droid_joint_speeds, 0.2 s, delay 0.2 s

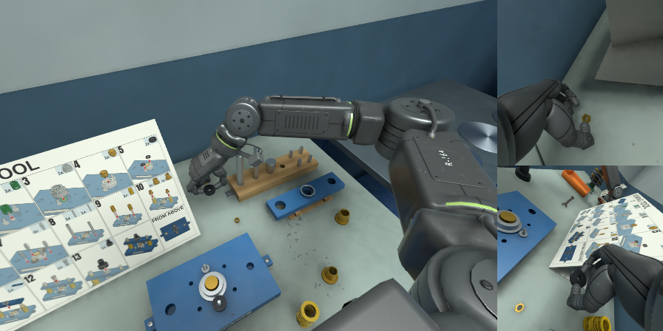R joints 80 51 -86 107 103 -56 -36, 471 -112 114, 1 0 -100, 9 100 0, 13, tips 15 22 90, 14 56 92, 5 38 53, -8 36 47, -19 35 43. L joints 77 63 -100 64 123 -37 -48, 578 440 11, 0 0 -100, -87 49 0, 19, tips 13 -17 91, 14 -61 92, 5 -36 62, -8 -34 56, -18 -32 50. Torso joints 712. Base. Head -27 46. Camera 126 -36 554, 62 -32 -72, -46 -89 0

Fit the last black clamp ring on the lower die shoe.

[-0.16, -0.10, -0.19, 0.57, -0.68, 0.18, 0.63, 1.00, 0.000, 0.000, 0.000, 0.000, 0.000, 0.000, 0.000, 0.000, 0.000, 0.000, 0.000, 0.000, 0.000, 0.000, 0.000, -0.01, -0.01, 0.00, -0.01, 0.01, 0.00, -0.01, 0.76, 0.000, 0.000, 0.000, 0.000, 0.000, 0.000, 0.000, 0.000, 0.000, 0.000, 0.000, 0.000, 0.000, 0.000, 0.000, 0.003, 0.000, 0.000, 0.00, 0.00, 0.00]
